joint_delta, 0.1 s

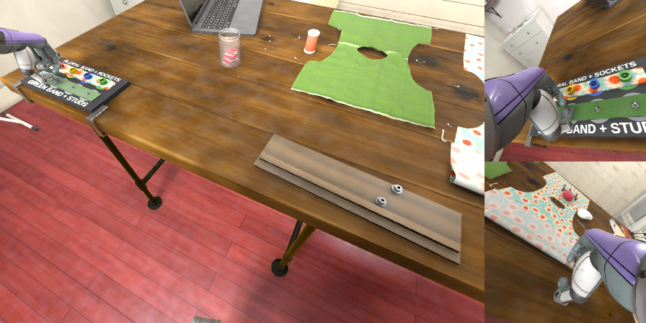R joints 144 128 -93 120 -103 72 -167, 297 -550 81, 0 -1 -100, 93 -36 0, 19, tips 17 23 106, 17 71 108, 6 43 74, -10 40 66. L joints 137 78 -115 71 96 -41 1, 564 563 25, 4 0 -100, -99 -15 -4, 1, tips 17 -35 107, 18 -59 108, 6 -43 71, -10 -40 64. Torso joints 336. Base. Head 11 55. Camera 182 15 355, 56 11 -82, 20 -98 0

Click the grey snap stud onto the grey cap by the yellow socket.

R500500500500500500500499t500500501i499500500m500500500r500500499 L523522518559476465503508t500505500i499495500m500500502r500500501 B500500500
